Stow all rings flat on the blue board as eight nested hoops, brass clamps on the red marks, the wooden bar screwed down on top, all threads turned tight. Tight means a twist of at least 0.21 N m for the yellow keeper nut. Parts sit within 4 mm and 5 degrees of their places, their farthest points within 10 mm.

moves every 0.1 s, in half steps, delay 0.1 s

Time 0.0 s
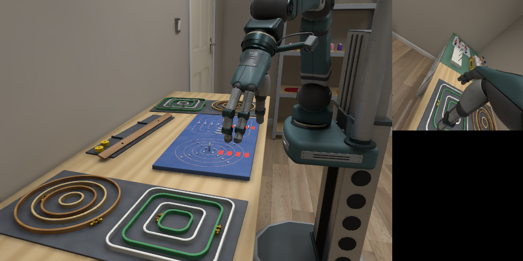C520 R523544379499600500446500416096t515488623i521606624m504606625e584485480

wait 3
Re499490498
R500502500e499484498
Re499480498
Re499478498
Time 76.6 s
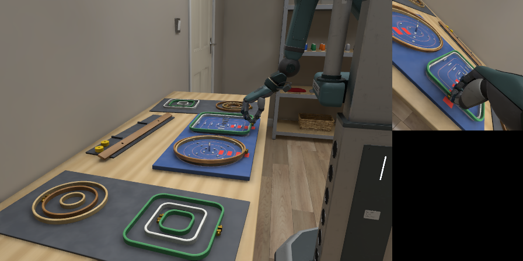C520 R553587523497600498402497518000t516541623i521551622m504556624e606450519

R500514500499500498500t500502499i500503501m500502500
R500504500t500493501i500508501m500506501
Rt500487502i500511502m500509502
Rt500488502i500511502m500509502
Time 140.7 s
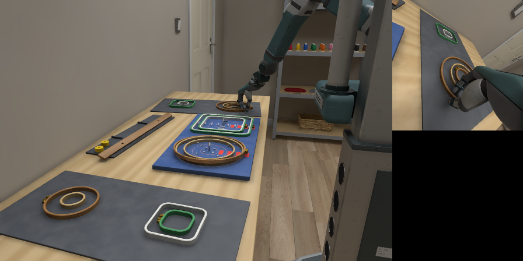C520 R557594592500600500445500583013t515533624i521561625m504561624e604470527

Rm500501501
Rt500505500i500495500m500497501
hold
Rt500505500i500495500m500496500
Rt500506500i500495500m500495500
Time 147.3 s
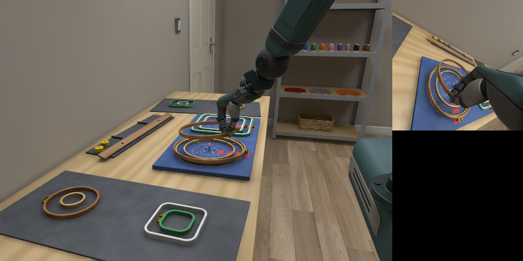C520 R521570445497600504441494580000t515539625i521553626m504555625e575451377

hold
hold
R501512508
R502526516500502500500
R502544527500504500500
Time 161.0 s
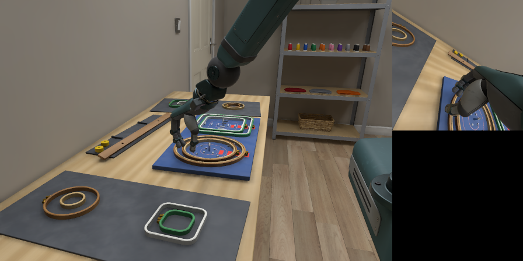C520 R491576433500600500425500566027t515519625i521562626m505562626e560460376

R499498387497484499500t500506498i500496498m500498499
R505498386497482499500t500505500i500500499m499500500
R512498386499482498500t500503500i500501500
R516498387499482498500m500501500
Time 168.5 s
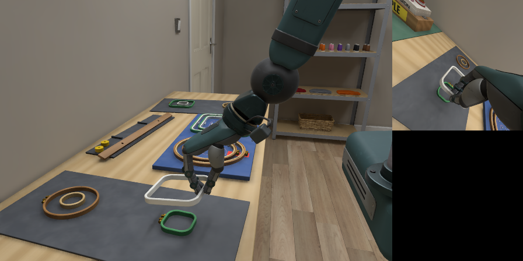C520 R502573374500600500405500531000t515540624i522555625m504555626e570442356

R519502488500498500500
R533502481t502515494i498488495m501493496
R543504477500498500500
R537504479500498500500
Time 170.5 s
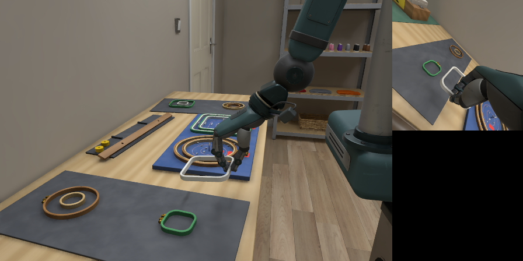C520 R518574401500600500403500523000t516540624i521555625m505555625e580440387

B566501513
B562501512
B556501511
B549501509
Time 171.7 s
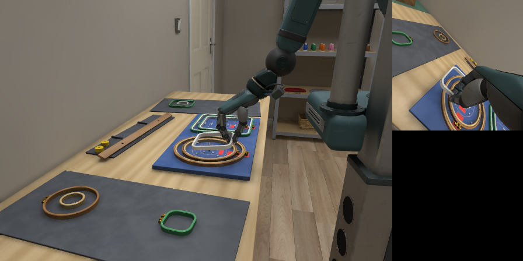C520 R524574443500600500401500517000t516540624i521555625m505555625e587440435

B547500494
B555500493
B560500492
B564499491
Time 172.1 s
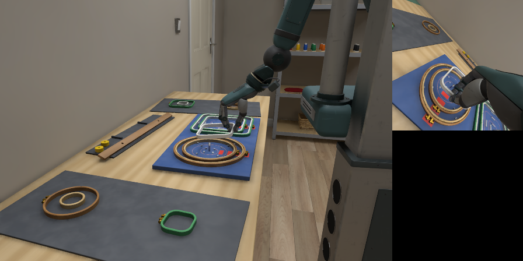C520 R527574466500600500402500519000t516540624i521555625m505555625e590440455

B567499491
B567500493
B565500494
B560500492
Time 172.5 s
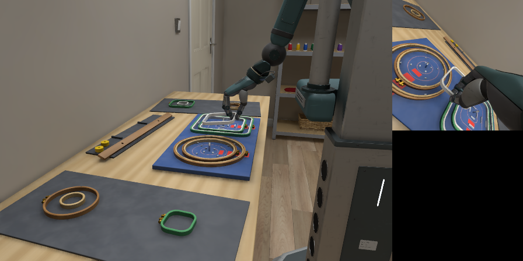C520 R532574493500600500402500521000t516540624i521555625m505555625e595440484

Rt501515494m500495498 B554500492
B547500494
B537500495
B527500496
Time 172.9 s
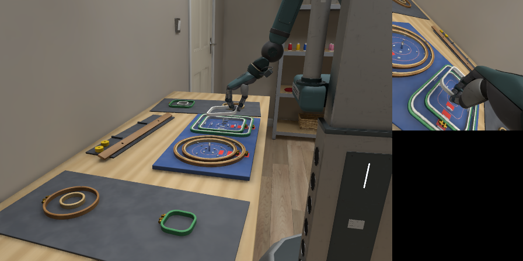C520 R537574519500600500403500523000t515540624i521555625m504555625e599440508

B515500497
hold
hold
hold
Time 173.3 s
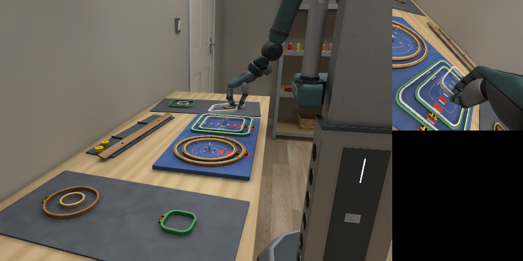C520 R538574527500600500403500524000t515540624i521555625m504555625e601440516

hold
hold
hold
hold
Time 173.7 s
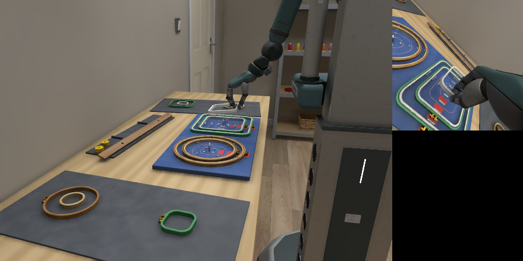C520 R538574527500600500403500524000t515540624i521555625m504555625e601440516

hold
hold
R500510500
R498520501
R497536503503498501500
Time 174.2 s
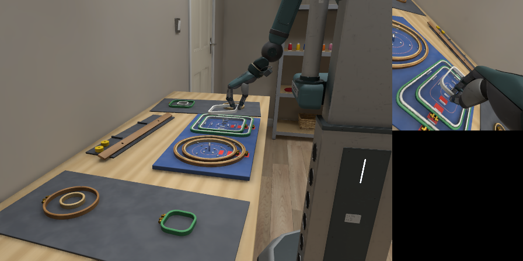C520 R538574527500600500403500523000t515540624i521555625m504555625e600441516

R495548504
R497548503
R498540501
R500532500
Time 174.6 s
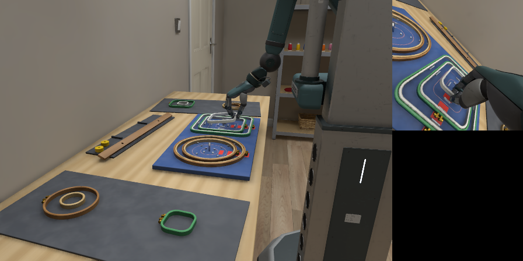C520 R537585527500600501403500523000t515540624i521555625m504555625e591446518

R502528499501500502500
R504522499
R504516499501500502500
hold
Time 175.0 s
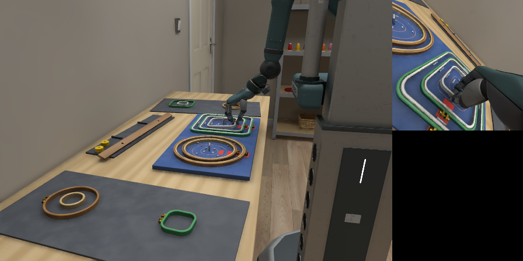C520 R538590527499600501403499522000t515540624i521555625m504555625e584451520

hold
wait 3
R503500501
Rt501511496i500491496m500496498
R503500501t500504499i500497499m500499500
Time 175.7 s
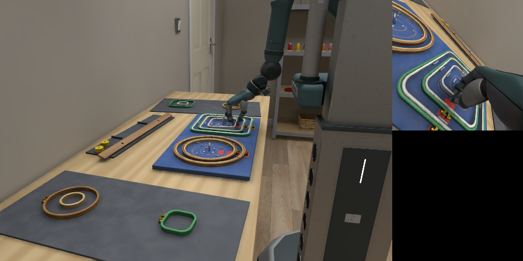C520 R538591527499600501403498522000t515540624i521555625m504555625e583452520

Rt500499500i500501500m500501500
Rt500497500i499504500m500503500
Rt500496500i500505500m500505500
Rt500495500i500505500m500505500
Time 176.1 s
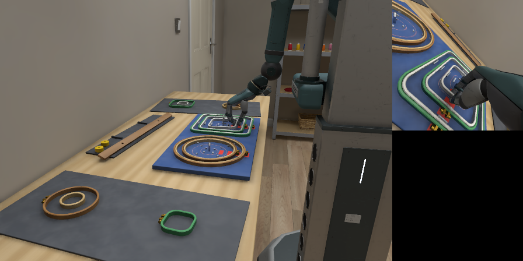C520 R538591527499600501403498523004t515538624i521557625m504556625e584452520

Rm500503500
Ri500501500
R500498500
R500486500
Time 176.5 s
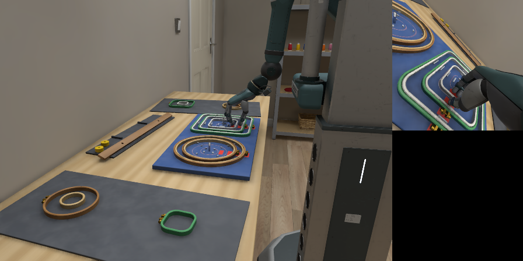C520 R538591527499600501403498523013t515533624i521561625m504561625e583452520

R500472500
R502454499
R502442499
R502448499
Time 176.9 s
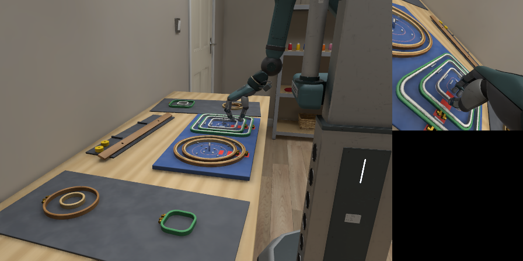C520 R538585527498600501403498523013t515533624i521561625m504561625e589447519

R500464500
R498482501
hold
hold
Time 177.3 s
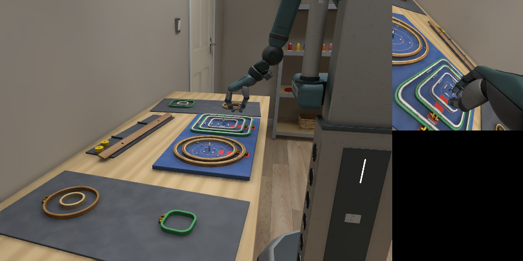C520 R538577527498600501403498523013t515533624i521561625m504561625e598442517

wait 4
R501500502
hold
hold
hold
R487498501500498500500
R468498500
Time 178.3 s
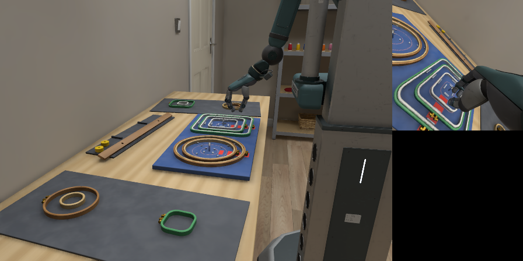C520 R538577528499600501403498523013t515533624i521561625m504561625e598442517

R440500500499498498500
R416500498497496499500
R399498494497496499500
R392496492497496499500
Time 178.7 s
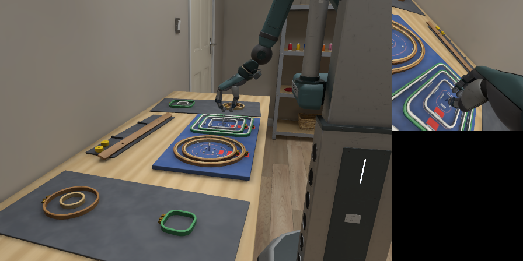C520 R526577527500600501402499521013t515533624i521561625m504561625e593445517

R389496491497496499500
R391498489497496499500
R393498484497496499500
R392498482498496501500
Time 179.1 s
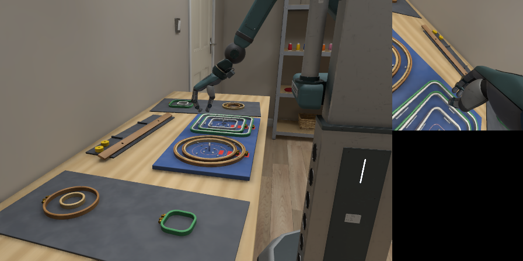C520 R503576525502600499402502518013t515533624i521561625m504561625e583452516

R397498482498496501500
R407498480497498499500
R431498484498498501500
R457498489
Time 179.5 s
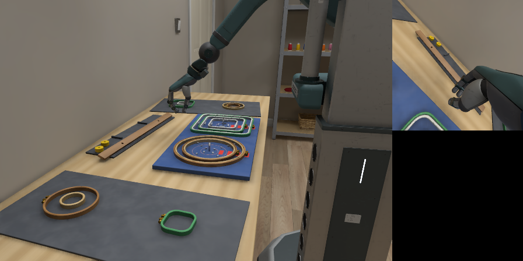C520 R483576522503600497401503515013t515533624i521561625m504561625e572462515

R481498495
R495498498500500500500
hold
hold
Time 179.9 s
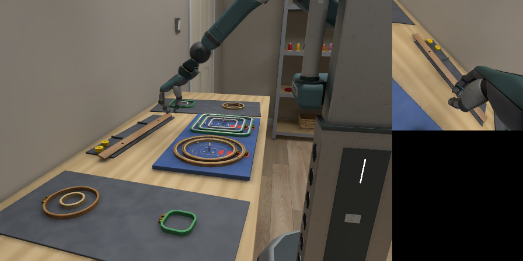C520 R475576520503600497401504514013t515533624i521561625m504561625e570465514

hold
R500500500 B505500499
B514500499
B525500499
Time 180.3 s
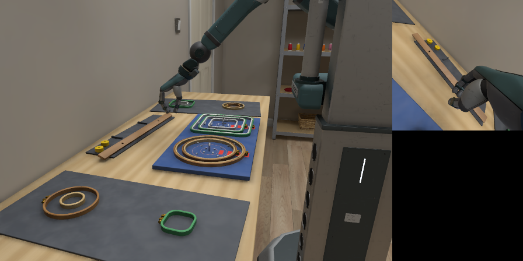C520 R475576521503600497401504514013t515533624i521561625m504561625e570465515

B535500498
B544500497
B551500497
B557500497
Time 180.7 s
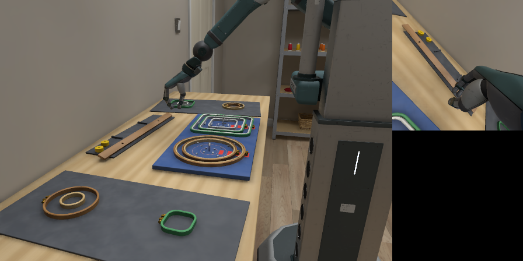C520 R479576537503600497401504515013t515533624i521561625m504561625e573465529

B563500497
B567500497
B569500496
B569499496
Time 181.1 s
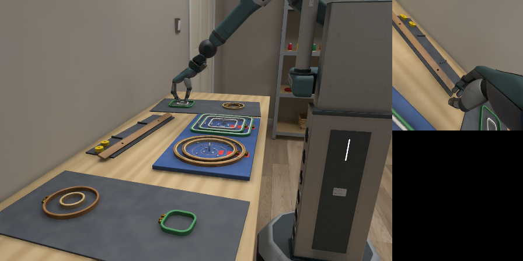C520 R485576566503600497401503516013t515533624i521561625m504561625e578465555

B568500497
B565500499
B561500498
B555500497
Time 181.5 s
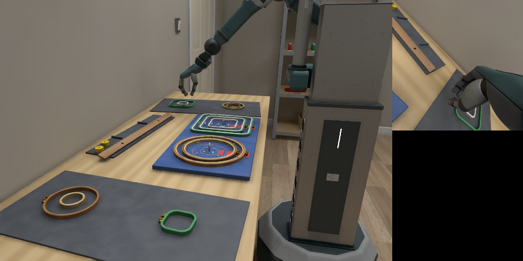C520 R491576595503600497401503516013t515533624i521561625m504561625e584465584

B548500498
B540500498
B531500498
B521500499
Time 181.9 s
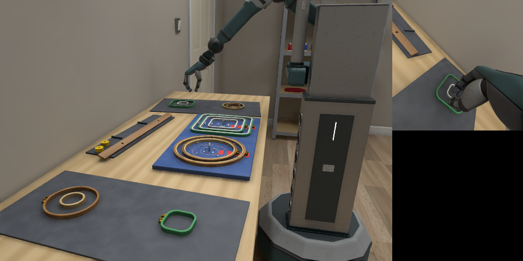C520 R495576615503600497402503517013t515533624i521561625m504561625e589465605

B510500499
hold
hold
hold
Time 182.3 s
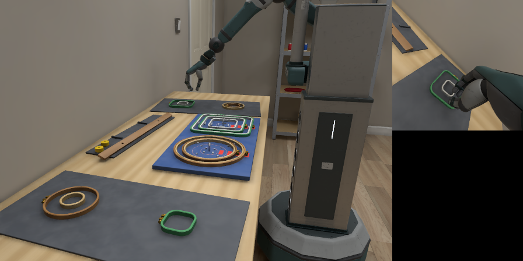C520 R496576620503600497402503518013t515533624i521561625m504561625e591465611

hold
B500500500
hold
hold
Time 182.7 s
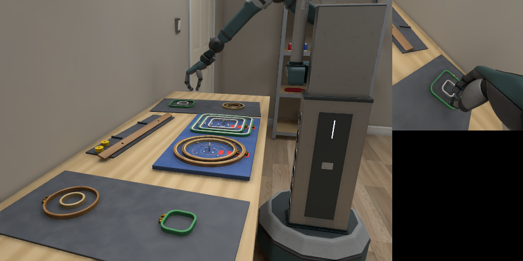C520 R496576620503600497402503517013t515533624i521561625m504561625e591465611

R499510498
R499524498
R497542497501500502500
R495556498
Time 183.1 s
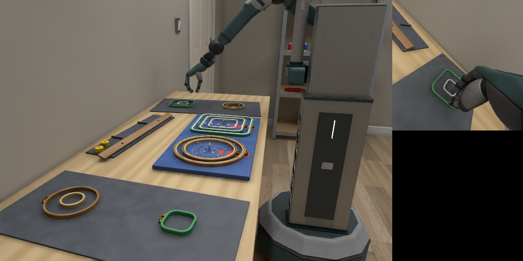C520 R496579619503600497402503517013t515533624i521561625m504561625e589467611

R497558497500500504500
R499550498
R502540499501500504500
R502530499
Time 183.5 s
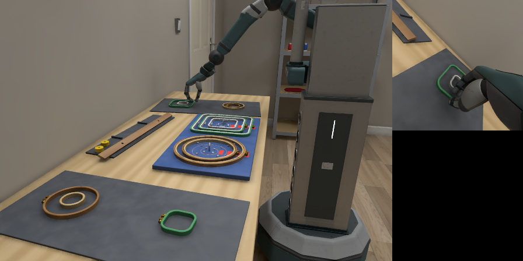C520 R495591619501600497402501517013t515533624i521561625m504561625e585474611

R504520500
R506514500
hold
hold
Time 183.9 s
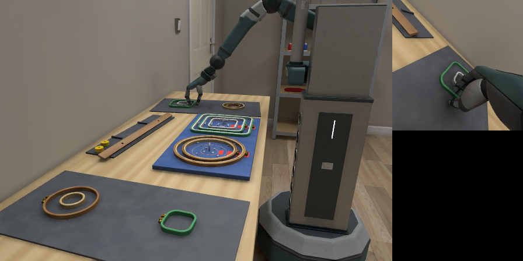C520 R496595619500600497401500517013t515533624i521561625m504561625e583476612

Rt500505500i500495500m500495500
hold
Rt500506500i500495500m500495500
Rt500507500i500494500m500495500
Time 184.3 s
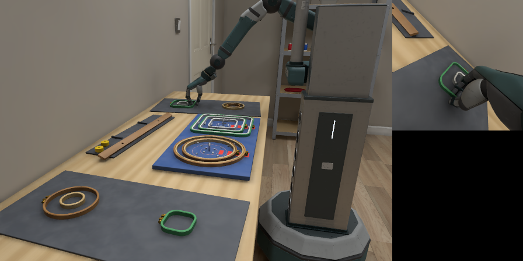C520 R496595619500600497401500517007t515535625i521557626m504557625e583476612

Rt500507499i500495500m500495500
R500504500t500504499i500498500m500499500
Rt501510497i500496498m500499499
Rt502515494i500493496m500497497
Rt502518493i499490495m500495497
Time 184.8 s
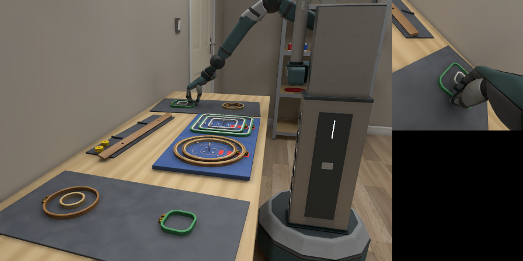C520 R496595619500600497401500517002t515537625i521554626m504554625e583476611

hold
R498502501t502517494
R498494501m501495498
R498484501
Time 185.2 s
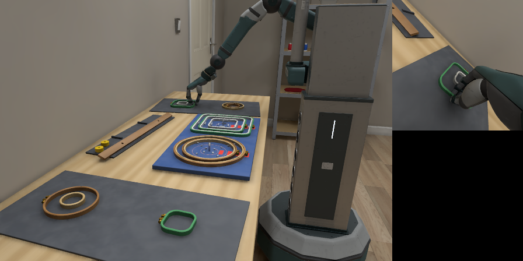C520 R496595619500600497401501517000t515538624i520553625m504554625e583476611

R498470501
R498458501
R498438501
R500426500
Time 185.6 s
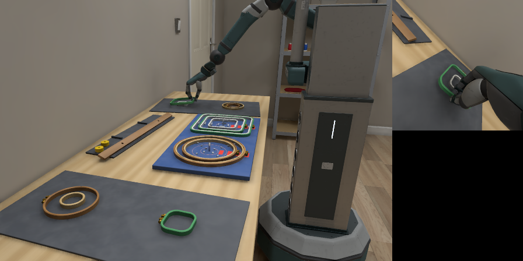C520 R496588619500600497401500517000t515539624i520554625m504554625e585473611

R500422500
R498430501
R498448501
R500468500
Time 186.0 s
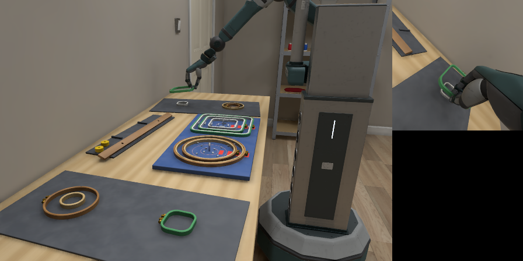C520 R496572619500600497401500517000t515539624i520554625m504554625e592464610

R499484498
hold
hold
hold
hold
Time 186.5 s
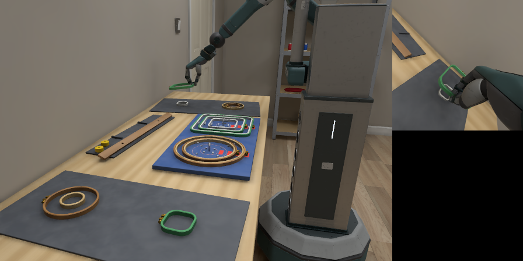C520 R495569619500600497401500517000t515539624i520554625m504554625e593462610

R504498499505492496500
R507496497510484492500
R510492494518472485500
R516490492521460477500
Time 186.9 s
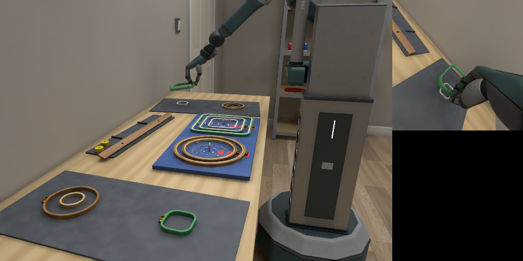C520 R497569619504600502400504509000t515539624i520554625m504554625e593462610

R518490491522454474500
R518492491520454475500
R518492491519452478500
R520490490517452478500t501516495i500489496m500493497
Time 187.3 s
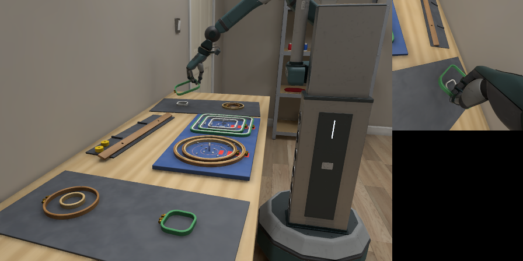C520 R500567618517597520404520482000t515539624i520554625m504554625e593462609

R520490490517452476500
R521490492514450475500
R519490493512450476500
R521490492511448479500
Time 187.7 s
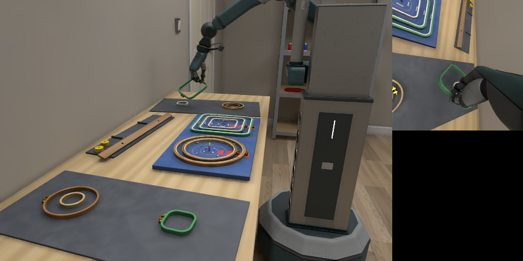C520 R505565617522590539421539453000t515539625i521554625m504554625e592463607

R522490491509448479500
R523490493507448478500
R521492494506450476500
R522494496504448477500
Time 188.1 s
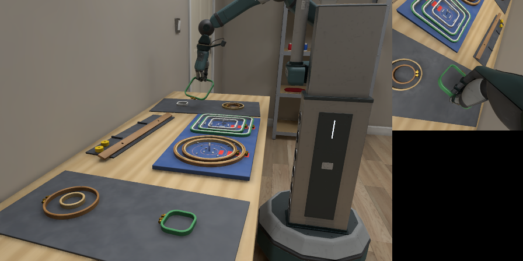C520 R510562616517582554456555429000t515539625i521554625m504554626e591464605

R522496496502448478500
R523496498500448478500
R525498497498448477500
R523500498496448478500
